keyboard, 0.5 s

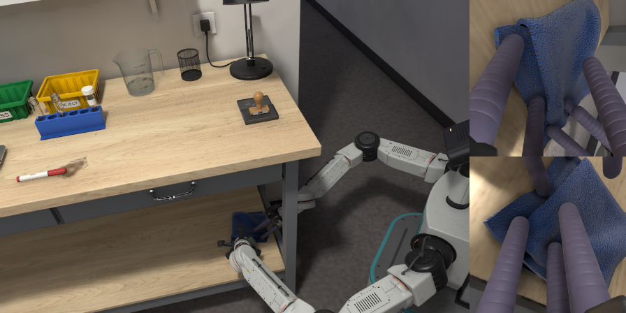R -5 1328 1085, -78 61 -12, -60 -79 -10, 35. L -84 1327 1063, -5 53 85, -3 -85 52, 64. Camera 1605, -5 64 77, 100 9 0

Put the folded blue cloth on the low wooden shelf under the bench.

R> d3 r15 w1 z6
